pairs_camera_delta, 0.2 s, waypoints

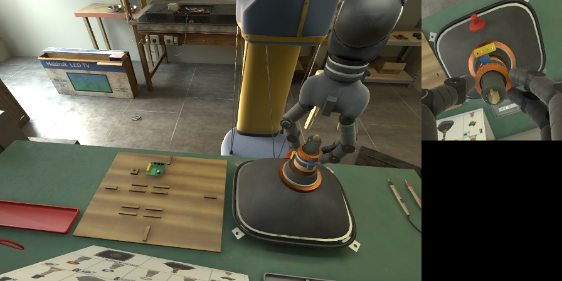R 227 14 493, 3 71 70, 86 34 -38, 43, tips 0 -33 176, 15 33 178, -15 32 178. Base. Camera 625, -1 -71 -70

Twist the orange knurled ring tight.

position x=+0 y=+0 z=+1 rotation rx=+0.8 ry=+17.4 rz=+17.3 grip=-15 thumb thumb_x=+0 thumb_y=+7 thumb_z=-2 index index_x=+0 index_y=-5 index_z=-1 middle middle_x=+0 middle_y=-5 middle_z=-1
